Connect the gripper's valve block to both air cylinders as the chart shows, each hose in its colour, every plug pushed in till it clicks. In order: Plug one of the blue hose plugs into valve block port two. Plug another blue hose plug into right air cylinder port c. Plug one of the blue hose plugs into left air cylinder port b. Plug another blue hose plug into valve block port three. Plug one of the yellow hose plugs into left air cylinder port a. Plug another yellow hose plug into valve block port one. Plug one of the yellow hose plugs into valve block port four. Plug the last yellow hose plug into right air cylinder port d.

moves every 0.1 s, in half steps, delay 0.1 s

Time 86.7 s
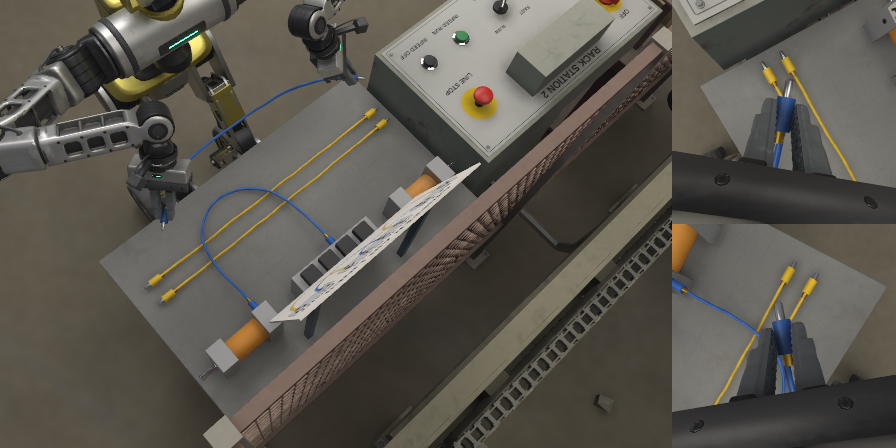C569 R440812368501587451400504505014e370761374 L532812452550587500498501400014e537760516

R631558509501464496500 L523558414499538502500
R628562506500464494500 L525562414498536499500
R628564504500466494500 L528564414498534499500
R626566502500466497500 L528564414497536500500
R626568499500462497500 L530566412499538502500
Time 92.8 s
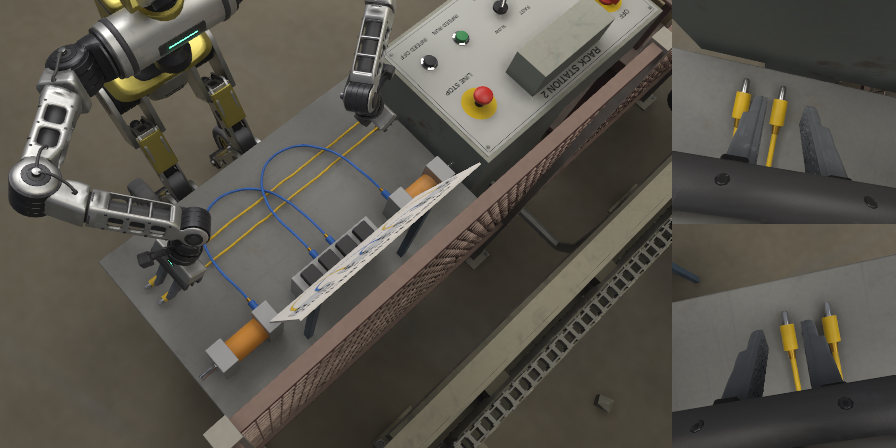C569 R433846339464586465431500572030e385777366 L554846453537586534568500426030e543775502

R502516501500502500500 L500516500
R502532501 L500534500502498501500
R500544500 L500546500
R500546500 L500546500
R500540500500502497500 L500540500
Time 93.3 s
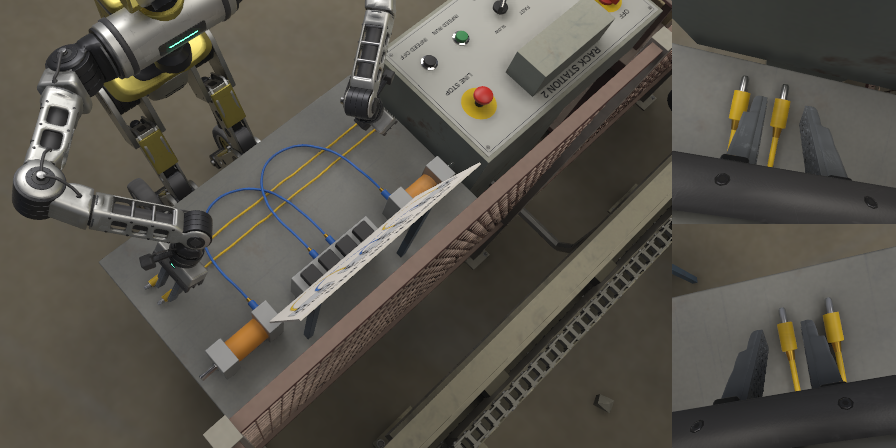C569 R433851339463586466431500573030e386780366 L555852453536586535568501427030e543778500

R500530500 L500530500
R500516500500500500500 L499516502
hold
hold
R500500500500500500470 L500500500500498500470
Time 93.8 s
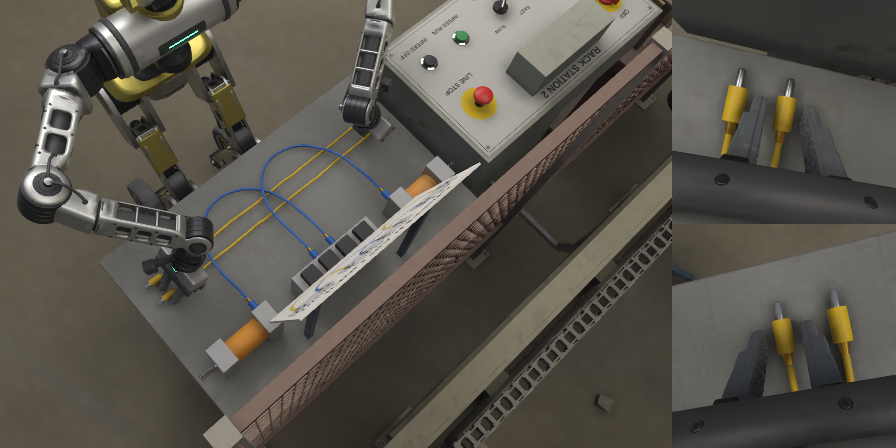C569 R433858339463587466432500573030e387783365 L554858453537586535568501427030e544781499

Re502492501
hold
hold
hold
hold
R499478502 L500478500
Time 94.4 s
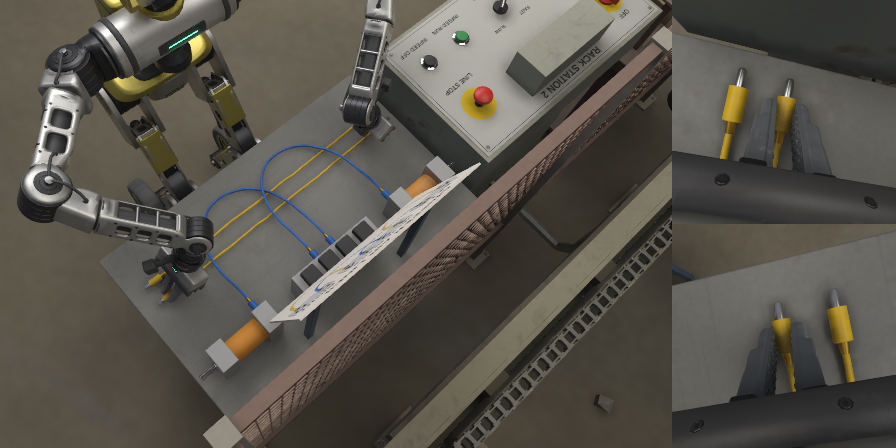C569 R433858339463587466432500573014e387782365 L554858453536586535569501427014e544781499

R497452503 L499452502e495470512
R492424509 L492422509
R483404517 L483404520500500500500
R470390535500498500500 L470390532500502500500
R459384549500496500500 L458384543500504500500
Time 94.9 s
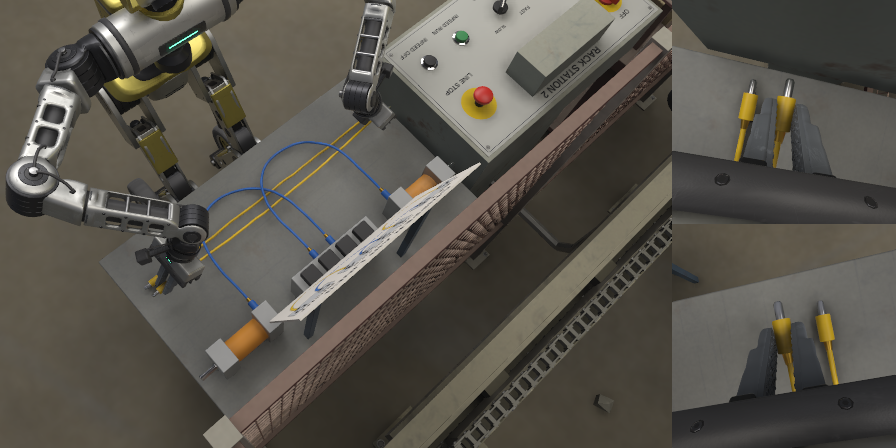C569 R432843341464587466432501573014e382776367 L553843454536587534568500427014e542773504

R452384556500488500500 L450384550503514500500
R454390561500476497500e424466530 L447388550503526500500e477452564
R466404565500460494500 L450402547503540500500e472452568
R484422568501448493500 L456422539502552501500e476474569
R530454570501442493500 L476456516502558501500e489500556
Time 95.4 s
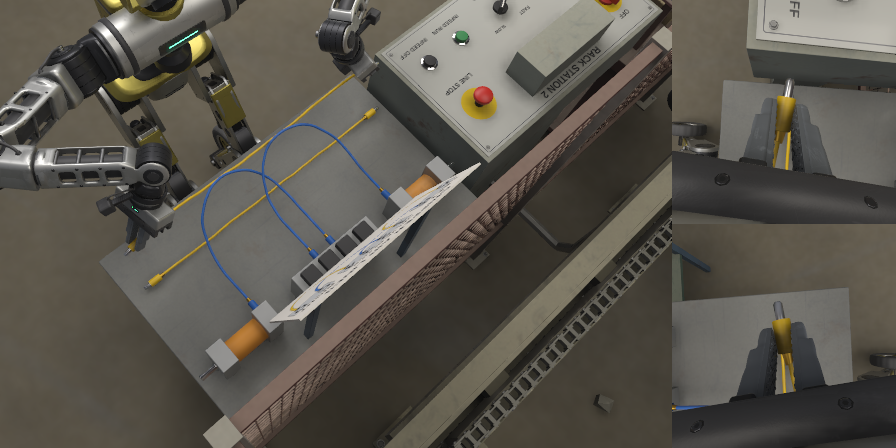C569 R421814356474588459419504559014e363767374 L540814466543587526553500415014e538762521

R575484569499442492500 L497486495500558500500e498516540
R612508563499448492500 L516508475500554500500
R628522556502454491500 L525520464500546500500
R635534548502460491500e606476490 L532530456500540500500
R635540541501462493500 L536538452500536500500
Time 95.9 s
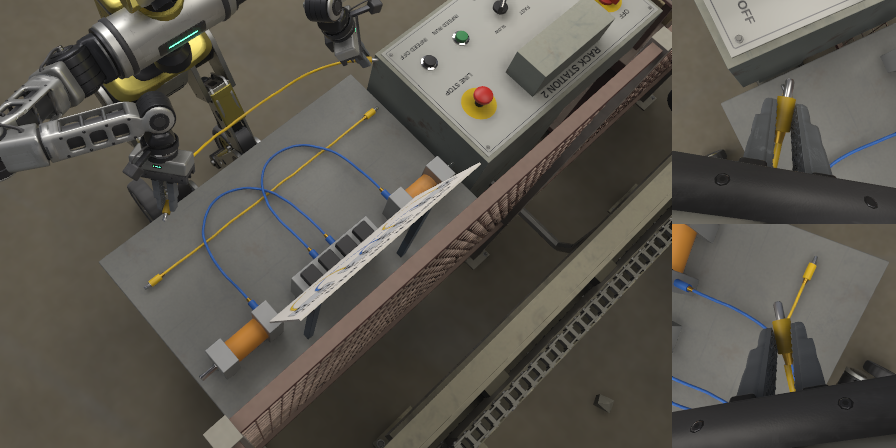C569 R441810373503588453402511514014e372761374 L540810464550587503506500400014e537765530

R636546534501464493500 L540544447500534500500
R637550527501466493500 L543550442498534499500
R637554524501468493500 L545554441498532499500
R634556524501468493500e600528509 L543556442497532500500
R634558522501468493500e595534515 L545558441499532502500
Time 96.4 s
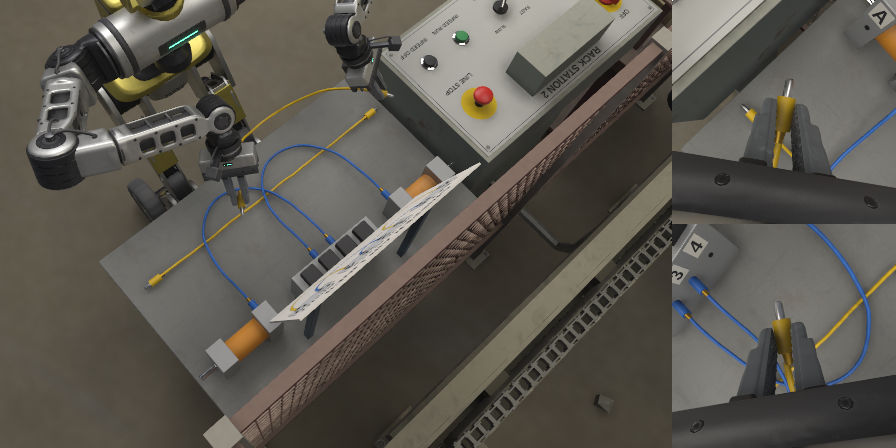C569 R476822382521588457403516484014e401762373 L550822450549586488475500403014e540771527

R634560519499466492500e591544517 L546558439500534500500
R632562515499462492500e582552517 L547560438498536499500
R629562512501460490500 L547562438497538500500
R614556508501458490500 L543556442497540500500
R595548502499460492500 L537546447498540499500
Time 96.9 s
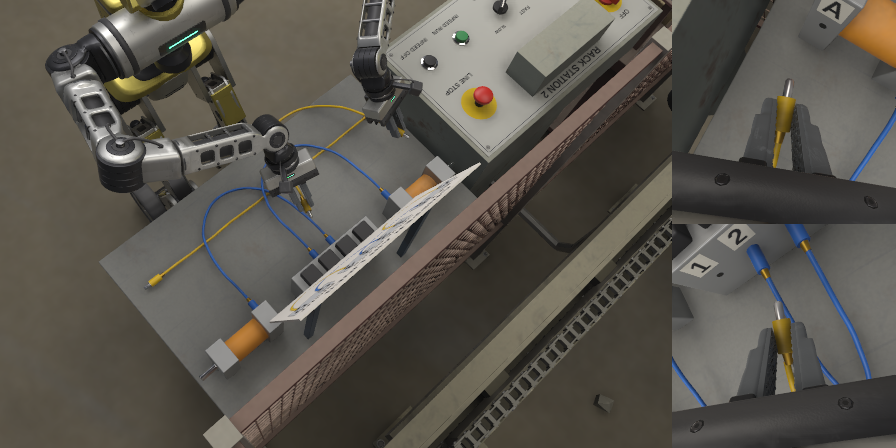C569 R511837386539586467414521454014e424774378 L563838434542587472445500416014e543777520

R566534496498468493500 L526532459500532500500
R542522491500478494500 L519520471500520500500
R519510493 L510508485497510500500
R507504498
L502500501500500500500
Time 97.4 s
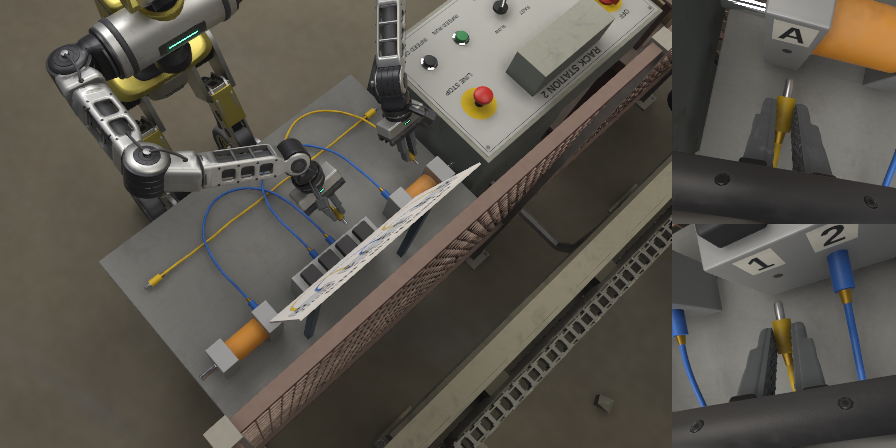C569 R527846385550584478429525435014e431783380 L569846424534586463426500433014e544781515

hold
R500502497 L501502498
R503502487 L513502498
R508504478 L524502494
R511504478 L523502488
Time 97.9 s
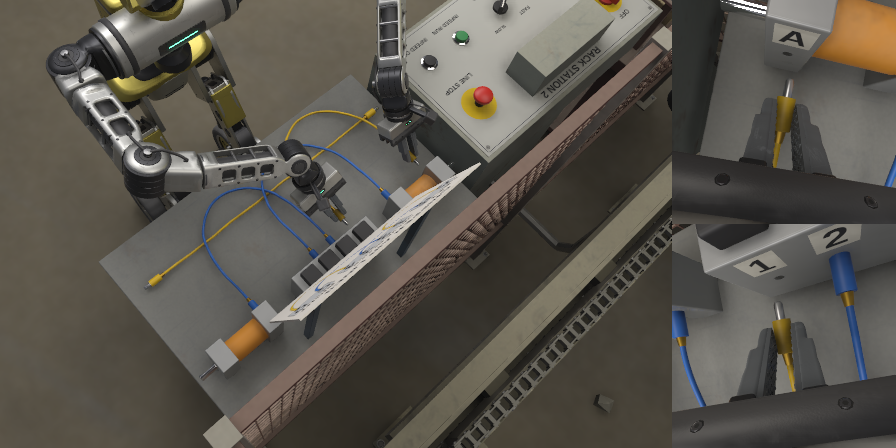C569 R527846384550584478429525435014e431784380 L571846424534586463426500433014e545781514

R511502483 L516502485
R513500485 L513500485
R514500486 L514498486
R516500485 L514500483
R520500480 L517502480
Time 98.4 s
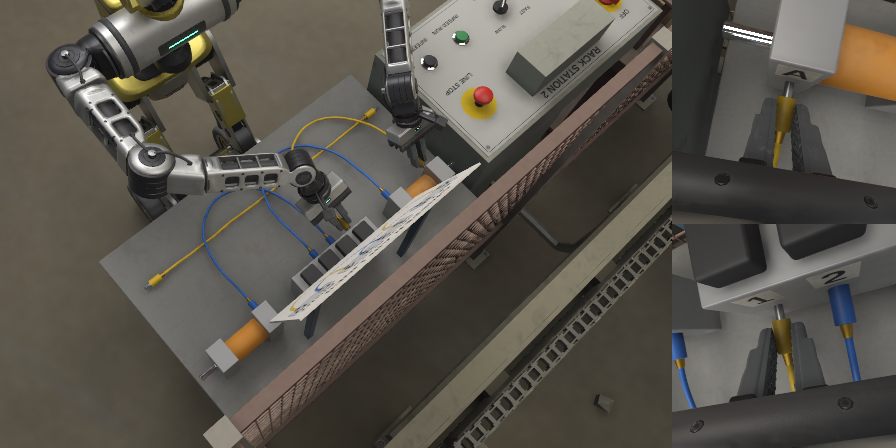C569 R530846380550584478429525435014e433786381 L575846421534586463426500433014e545781510

R522500477 L521502478
R521500478 L520502480
L520502480
R516502485
R514500486
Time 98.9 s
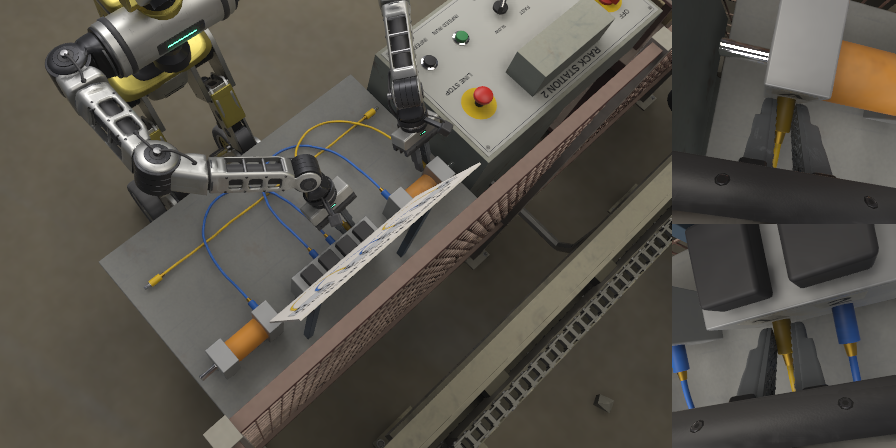C569 R532846378548585479428525435014e435788383 L578846419533587464426500433014e545782507

hold
hold
R508500494 L505502494
R500500500 L500502500
R499500502 L499502502
L499502502
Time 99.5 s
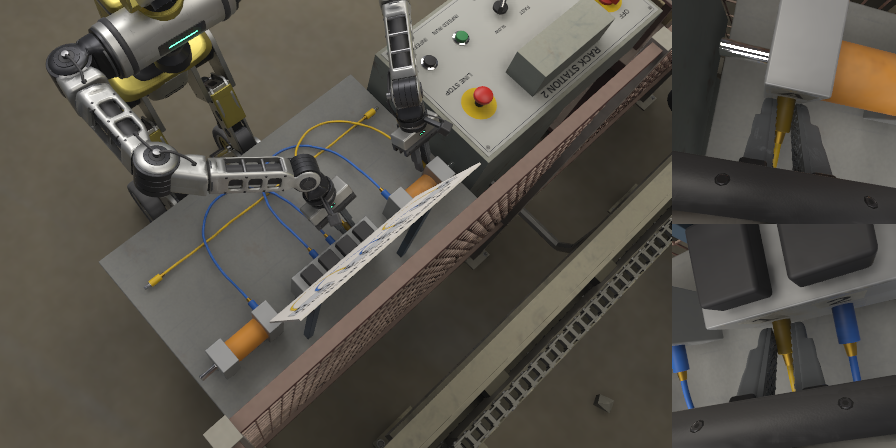C569 R532846378549584478429525435014e435787382 L578846419534587463426500433014e545782508

hold
hold
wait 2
R497498503
hold
hold
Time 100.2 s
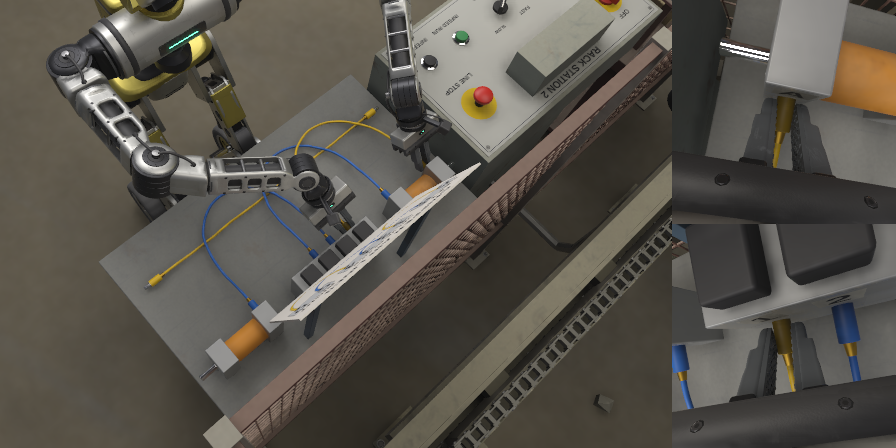C569 R532846378550584478429525435014e434787382 L578846419534586462426500433014e545782508

R500498500
hold
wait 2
R499500502500500500516 L499502502502500501516
hold
L499500502
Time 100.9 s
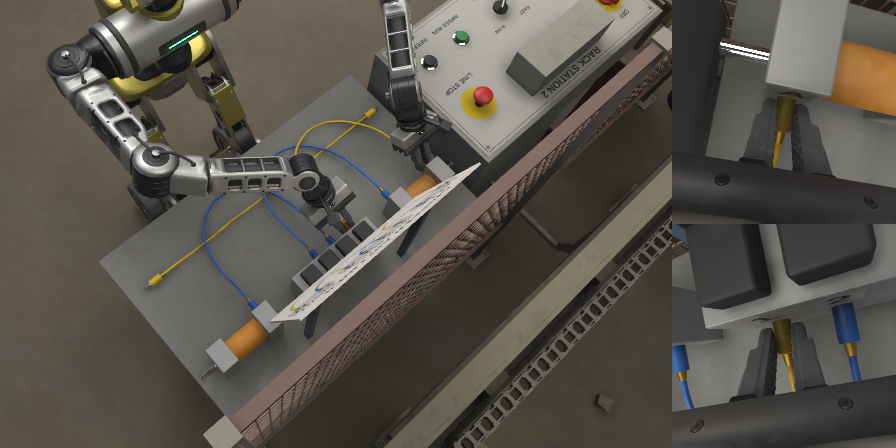C569 R532846378550584478429525435026e434787382 L577847419534586462426500433019e545782508

hold
R500498500
R492488504 L496488505
R482474509 L490472512
R465464504499508502500 L482462521498492499500
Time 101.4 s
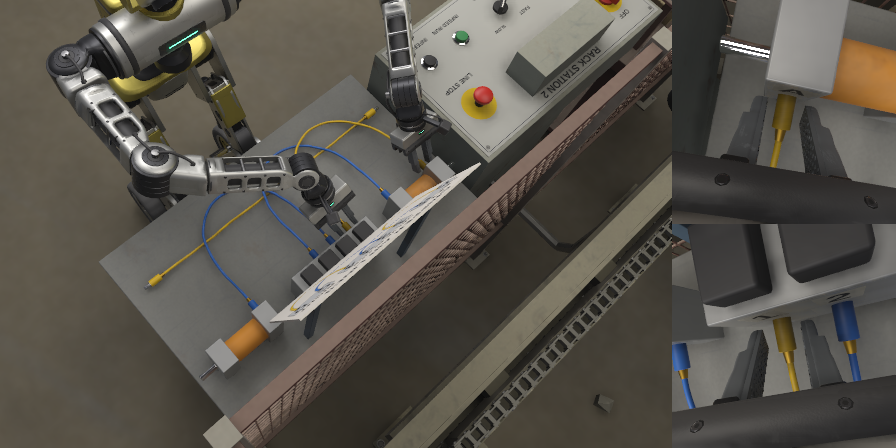C569 R532845378550584478429525435030e434786381 L577846419534587463426500433030e545782509

R446462499500520503500 L478462529500480500500
R425468489500536506500 L477466533500466500500
R409474478501546508500 L475474536500456500500
R394480470501552511500 L472482539500452500500
R382486466501554511500 L469486542502450501500
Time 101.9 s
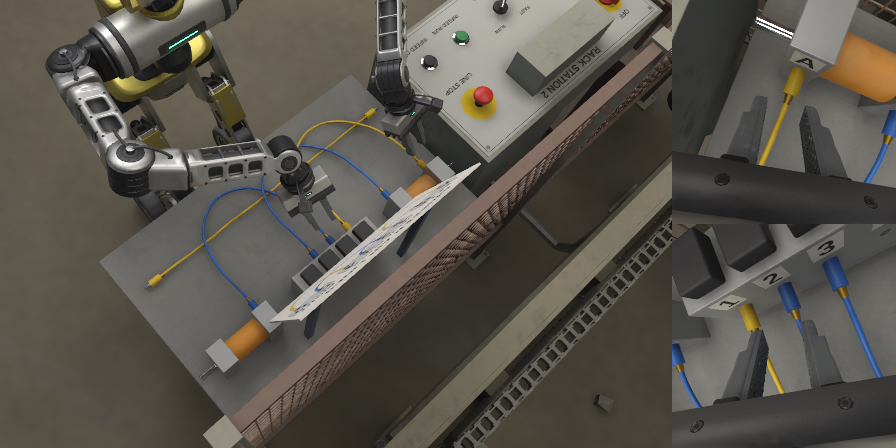C569 R515836377541585467415522453030e424776377 L571837427542586471443499418030e544777514

R376492463502552510500 L467490545502450501500
R373496461502550510500 L466492550500450500500e494480498
R373498461499548510500 L466496550500450500500e495484496
R373500461499546510500 L466500550502450501500e498492496
R373506461502546510500e429488487 L466508550502450501500e498496493
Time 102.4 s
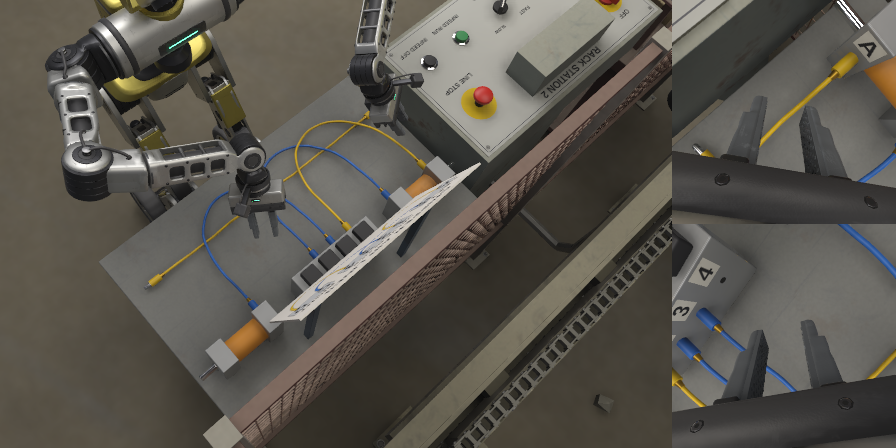C569 R483834367515588455401515496030e407770372 L562834440550586492486499401030e543773514

R375510459502546510500 L466510550502450501500e500496494
R375512459501548511500 L469512549502450501500e499498492
R375516459501550511500 L471516546500450500500
R380520462501552511500 L475520545500450500500
R388524463499554510500 L481522541502450501500
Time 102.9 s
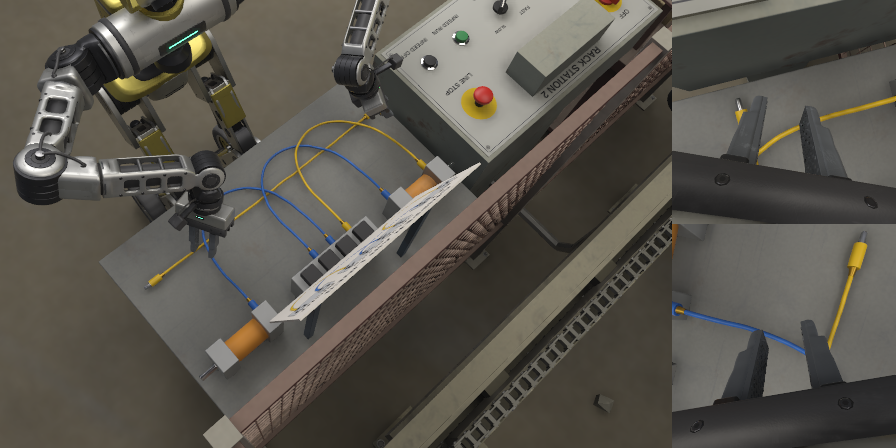C569 R450836356488589455408507538030e388769369 L554837453548587516531500405030e543773513

R404528468499548510500 L486524535502454501500
R423532474501542508500 L491526529500462500500
R449532480500528506500 L496528523500474500500
R469528484500516503500 L501526517500484500500
R484516491500506503500 L502518510500492500500
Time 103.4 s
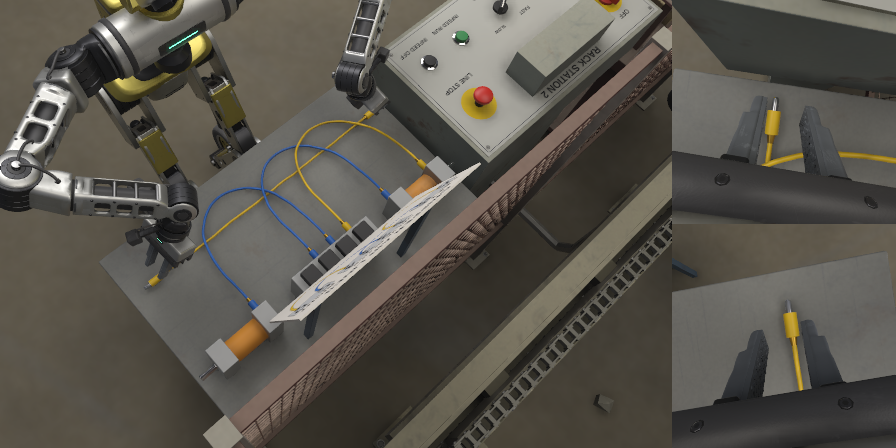C569 R427844349465587465429501571030e377775368 L550843462538587532564500423030e543776512

R494506498 L502508504
R500500500500500500500
hold
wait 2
R501500498
hold
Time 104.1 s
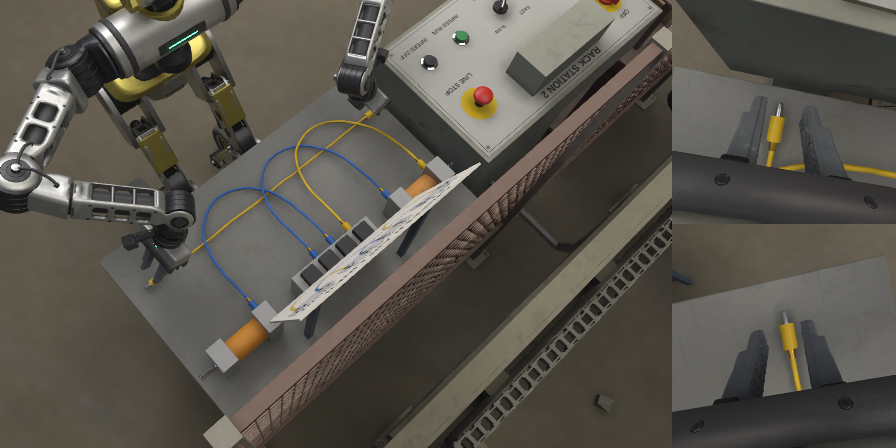C569 R425846347464587466432500573030e376776367 L551846463537587534567500426030e544777512

hold
hold
R500512500 L500514500
R500524500 L500528500
R500532500500502500500 L500538500500498500500
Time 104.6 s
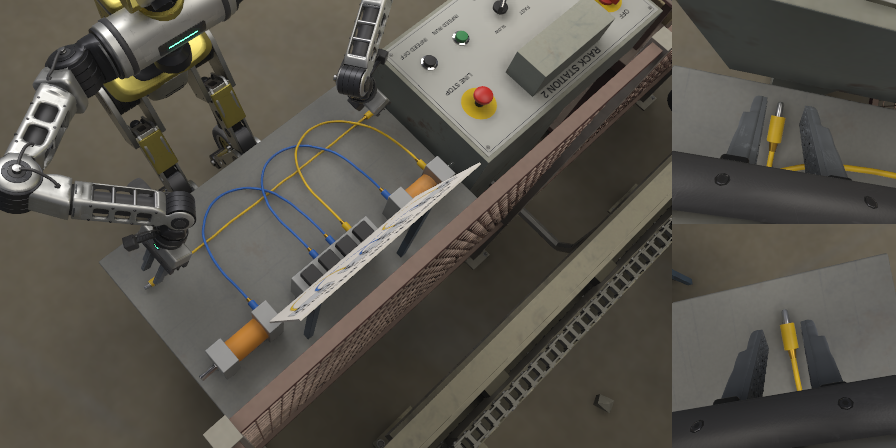C569 R425847347464587466432500573030e377776367 L551848463537587534567500425030e544778512

R500532500e515506497 L498538499
R500534500 L494538495
R502532501500500500500 L488534490e501506474
R500528500 L485524487
R500520500 L485512487
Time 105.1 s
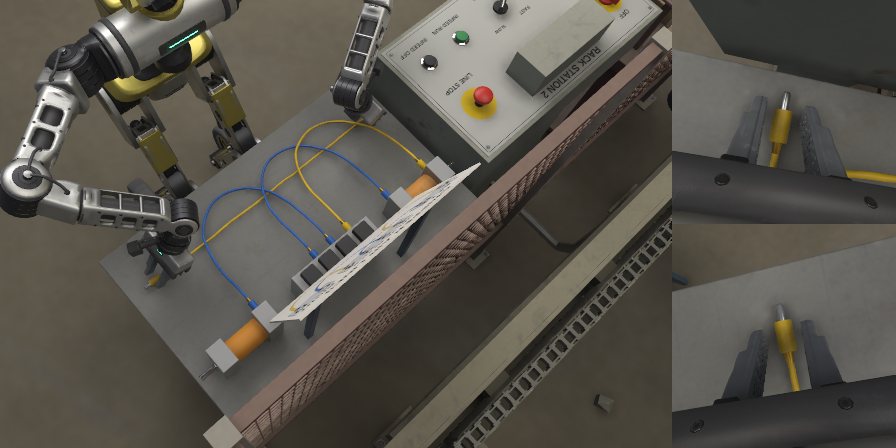C569 R425856347463586466432500574030e379779366 L549857461537586534567500426030e545781508

R500512500 L489504491
hold
L500500500
R500498500500500500470 L500500500500498500470
hold
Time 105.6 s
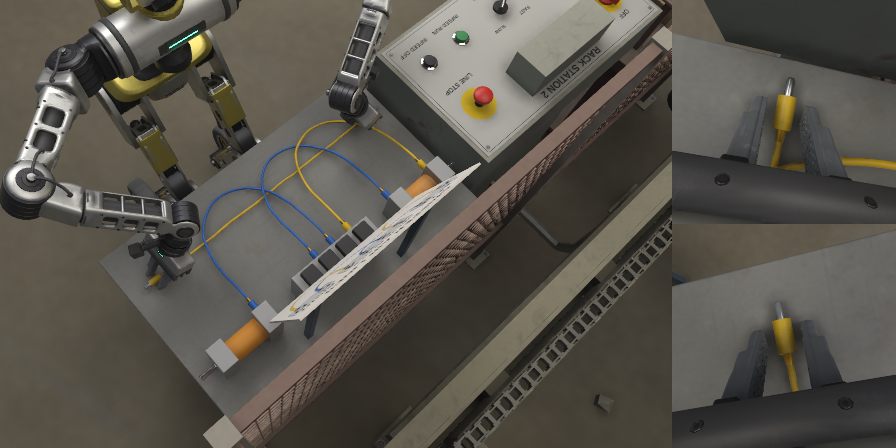C569 R425858347463587466432500574030e380780366 L547858460537587534567500426030e544781505

R500500500
hold
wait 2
R500480500 L500480500
R499456502 L499456502
R495428506 L498428506
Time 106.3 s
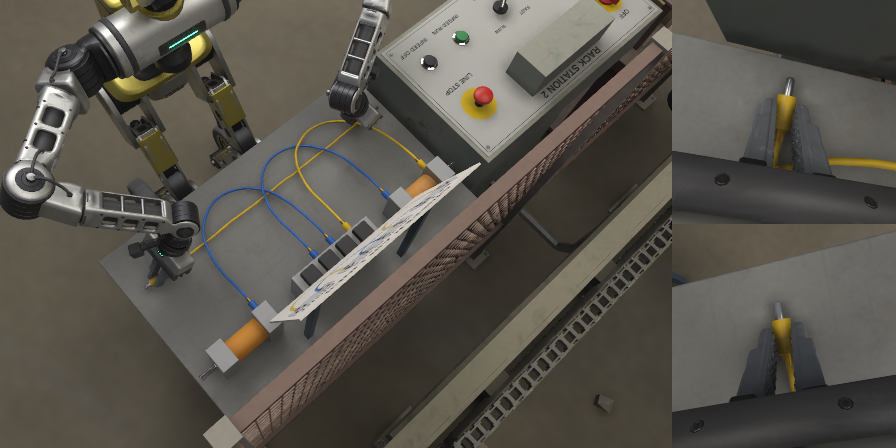C569 R425857347463587466432500574014e380779366 L547857460537586534568500427014e544781505

R491410511 L492410512
R484392518 L483392517502502501500
R477384527499496502500 L474382525500504500500e485454540
R473380535499486502500 L468380528497514500500e478446547
R472384539500476503500 L464384527496524499500e473446553
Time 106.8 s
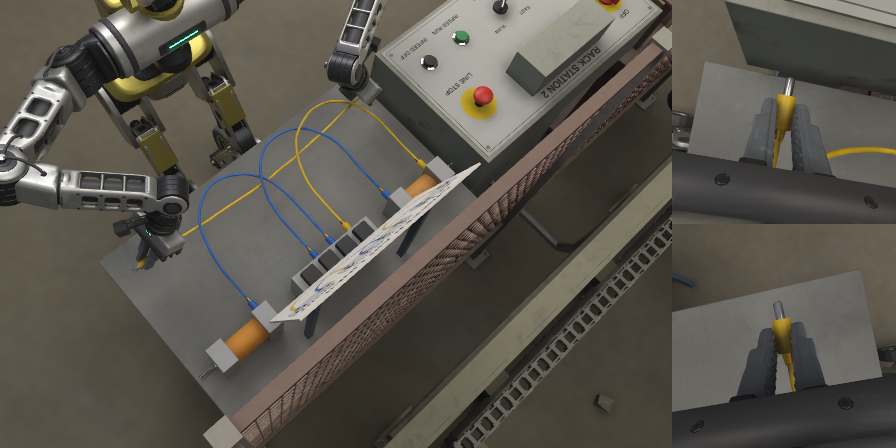C569 R422832351464587465431501573014e371771370 L544832463537587533566500425014e542771514

R475400536500462503500 L459400518493538499500e470450554
R480420530502450501500e444480532 L453422502492550501500e473460548
R491450514502446501500e450486528 L445452469490554502500e480466514
R504480498500446500500e459504518 L436480436489554501500e488468474
R516504482499452502500 L434502405489548501500e492468435
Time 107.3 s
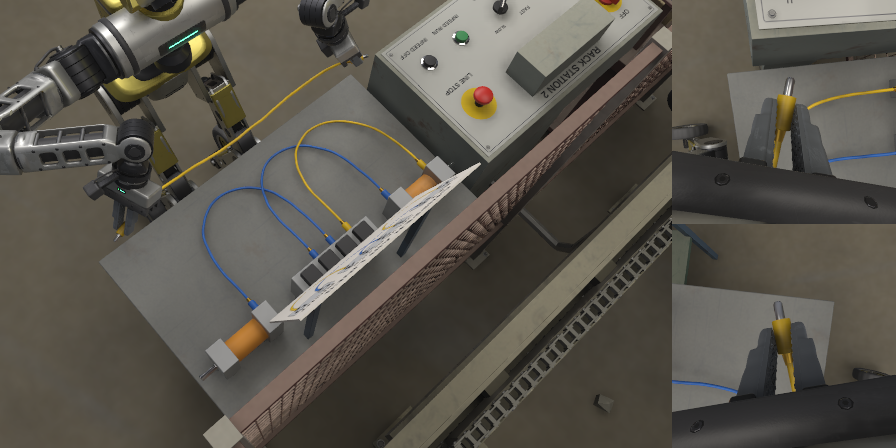C569 R417808359479587455410500543014e357765377 L532808465545589510535493407014e535759525

R522516471500458500500 L434516389490542502500e490470413
R528524466502462501500 L438526382490538502500
R532530462500466500500 L445530380492534501500
R538536459500468500500 L450536379492532501500
R539540454500470500500 L457540377490530502500
